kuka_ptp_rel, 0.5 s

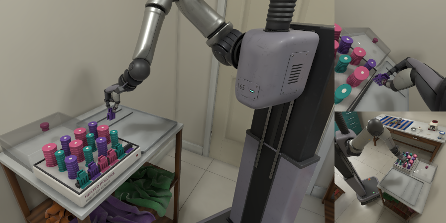R joints 144 27 4 122 63 51 -33, 478 -296 169, 16 -6 -99, 52 -85 13, 3, tips 12 28 104, 13 49 105, 6 38 53, -9 36 47. Torso joints 811. Base. Camera 610 445 521, -39 -80 -45, -90 44 1

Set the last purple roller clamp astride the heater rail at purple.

PTP_REL {A1 -10.84, A2 -9.04, A3 11.48, A4 2.08, A5 1.00, A6 7.39, A7 15.99}
GRIP(0.0)
